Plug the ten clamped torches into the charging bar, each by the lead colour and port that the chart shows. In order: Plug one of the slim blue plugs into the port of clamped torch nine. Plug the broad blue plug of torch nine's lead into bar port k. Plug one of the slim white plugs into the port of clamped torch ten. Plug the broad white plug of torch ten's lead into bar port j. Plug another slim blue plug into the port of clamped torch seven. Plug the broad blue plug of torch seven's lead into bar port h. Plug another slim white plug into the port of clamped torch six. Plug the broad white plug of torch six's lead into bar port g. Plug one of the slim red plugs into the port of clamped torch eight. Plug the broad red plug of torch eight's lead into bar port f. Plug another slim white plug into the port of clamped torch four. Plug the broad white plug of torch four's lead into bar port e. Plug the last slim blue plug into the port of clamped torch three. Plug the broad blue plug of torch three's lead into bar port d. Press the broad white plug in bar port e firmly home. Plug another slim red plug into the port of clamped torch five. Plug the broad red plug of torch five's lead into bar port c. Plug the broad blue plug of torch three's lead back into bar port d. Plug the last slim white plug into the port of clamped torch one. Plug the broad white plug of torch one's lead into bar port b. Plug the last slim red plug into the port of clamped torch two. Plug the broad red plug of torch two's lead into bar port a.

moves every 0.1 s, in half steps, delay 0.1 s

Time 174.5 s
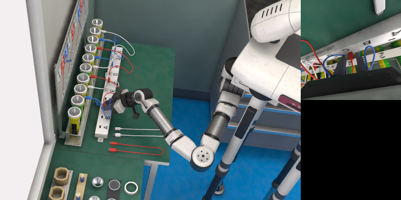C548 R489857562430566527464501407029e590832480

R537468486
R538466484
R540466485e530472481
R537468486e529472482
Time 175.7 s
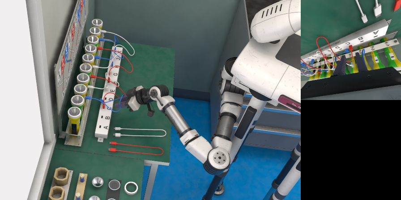C548 R503844556430566527464501407029e602824473

hold
hold
Re498518506
Re498550516
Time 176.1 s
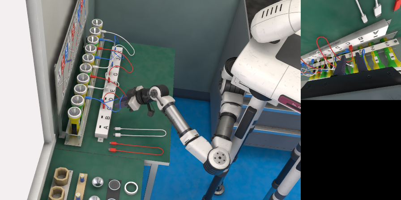C548 R503844556430566527464501407029e602824473

Re497568523
Re495568526
Re492568529
Re491566534
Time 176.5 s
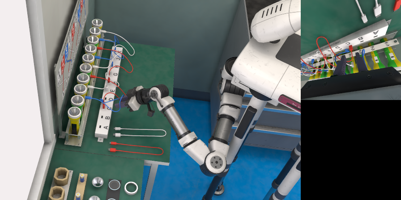C548 R503844556430566527464501407029e601841479

Re492562537
R499498502500502503500e497560539
R495496509506510515500e521560535
R492490517512516527500e543558526
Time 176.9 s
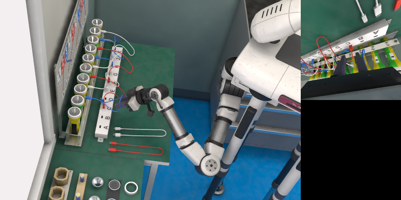C548 R503843556430566528464501407029e600851485

R504482521512520527500e545542517
R519474525510520520500e537524508
R526474525506520512500e523510503
R530476524504518508500e514512508
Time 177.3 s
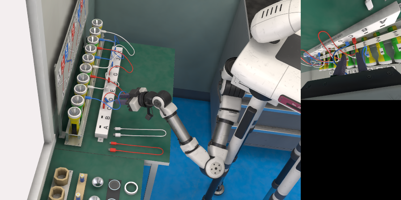C548 R505839561425549544450500414029e609860489

R530478521503516505500e508514509
R525480517503512502500e503516512
R515488510502508501500e499512512
hold
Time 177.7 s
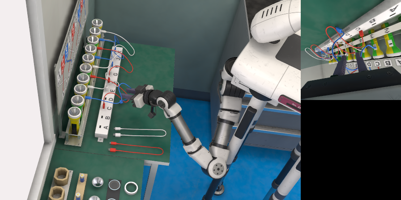C548 R510835565428545552441500419029e610863491

hold
hold
hold
hold
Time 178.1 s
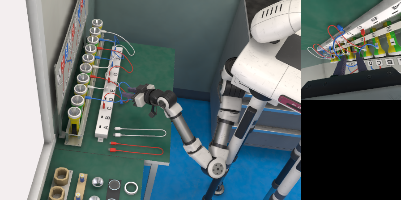C548 R511834566429545554440500420029e610863492

hold
hold
hold
hold
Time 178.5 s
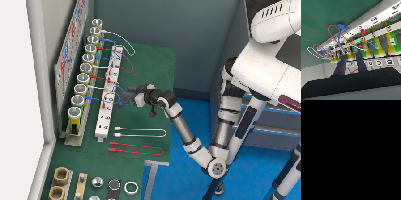C548 R511834566429545554440500420029e610863492

hold
hold
hold
hold
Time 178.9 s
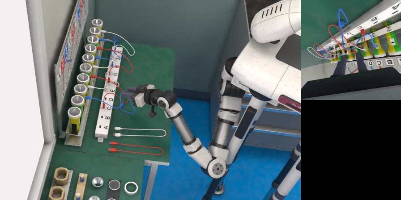C548 R511834566429545554440500420029e610863492

hold
hold
hold
hold
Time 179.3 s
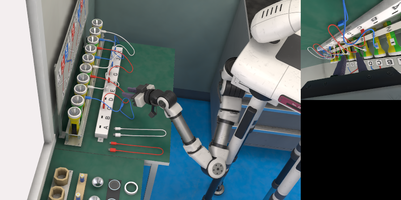C548 R511834566429545554440500420029e610863492

hold
hold
hold
hold
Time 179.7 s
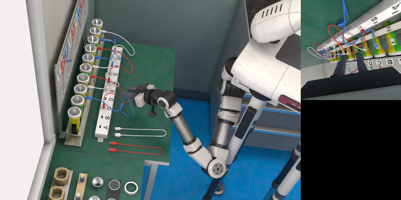C548 R511834566429545554440500420029e610863492

hold
R496502505471512495493
R494506508441528491500
R493506509429540487500
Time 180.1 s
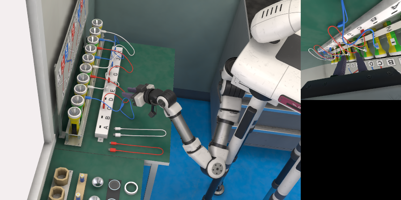C548 R511835566433555551435490425029e601851485

R493504509427546483500
R494502508429552480500
R495502506435556476500
R497500508440560473500
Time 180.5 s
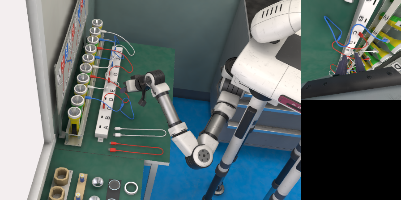C548 R509836568458585532411469466022e579819482

R497504508446564468500
R497518508454564464500
R497534508462560465500
R498558503476540476500
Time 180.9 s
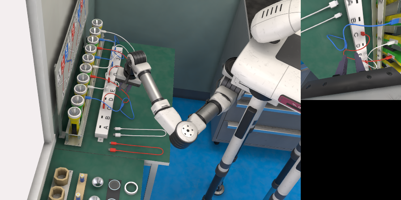C548 R508839570491599508403490522022e561803494

R500576500489518489500e489498511
R501572498e501504498
R498552499
R497528500
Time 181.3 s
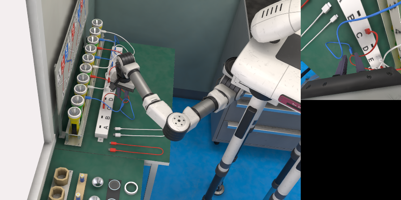C548 R508852570500600500406500535022e560804496

R500508500
hold
hold
hold
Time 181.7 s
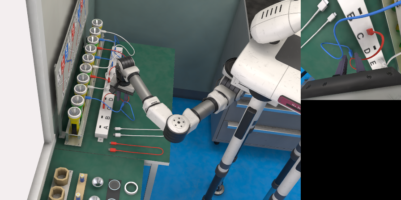C548 R508856570500600500406500535022e560806495

hold
hold
hold
hold
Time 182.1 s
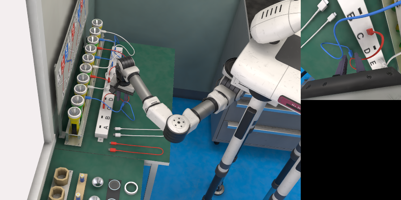C548 R508856570500600500406500535022e560806495

hold
hold
hold
R502518501500496500500
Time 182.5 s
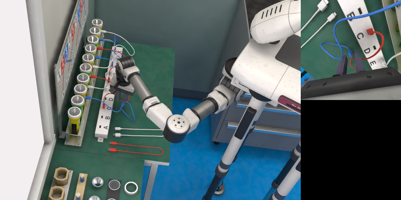C548 R508856570500600500406500535022e560806495

R503534500500492500500
R503540500500490500500
R503538500499492502500
R503532500
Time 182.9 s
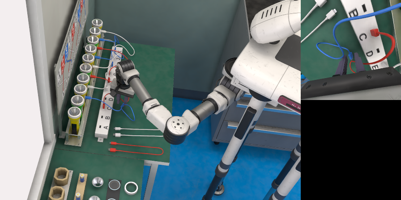C548 R509863570500600500404500529022e560809495

R502524501500498500500
R500514500
hold
hold
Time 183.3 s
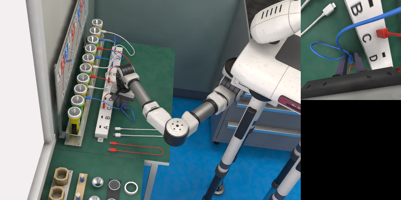C548 R509867570500600500404500528022e561811495

R500500500500500500478
hold
hold
hold
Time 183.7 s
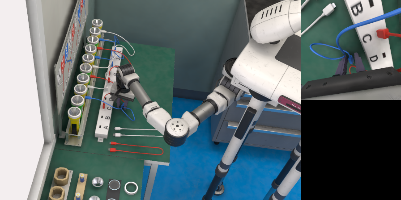C548 R509867570500600500404500528022e561811495

hold
hold
R501498498
R512494494
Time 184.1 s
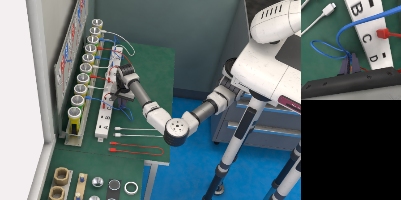C548 R509867570500600500404500528008e561811495

R524488489
R527488485
R524490489
R513494493
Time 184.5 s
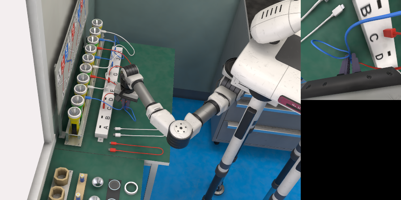C548 R514865567499600500404499528008e564810492

R504498498
hold
hold
R517488511
R538474523
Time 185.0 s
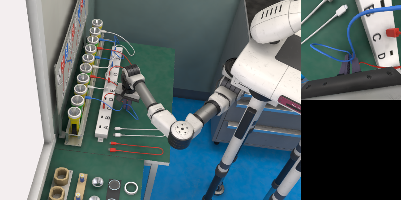C548 R515864567500600500404500528008e565810491

R555462533e496494505
R565458541e492490507
R568462549
R570470553501498498500
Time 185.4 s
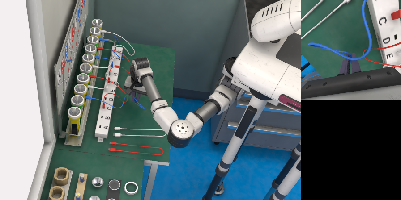C548 R528856575499600500404499528008e563806492

R567476558501496498500
R564486561500494497500
R561492561498492499500
R561496561500492500500
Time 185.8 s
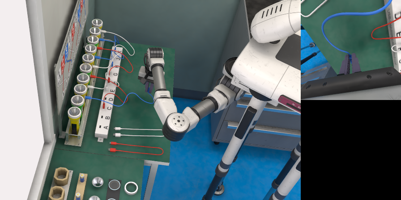C548 R541852586500600500403500525008e558804497

R561496561503494500500
R560494563501492498500
R550498562500476500500e458492566
R534502560500458500500
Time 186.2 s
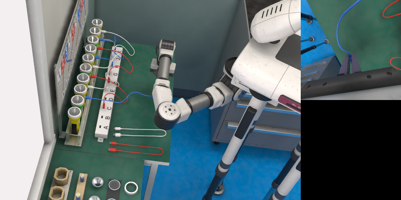C548 R554850599500600500402500519008e549801509

R504508547501430498500
R475512531500406500500
R460516519492398504500
R453520508478402508500e480478551
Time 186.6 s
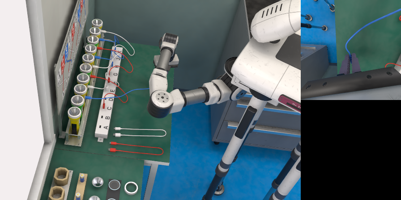C548 R556852609500600499405500470008e543798520

R447522496462412513500e477460571
R443522485451420517500e482424590
R442520480446430524500e488418603
R445516477446438529500e495434610
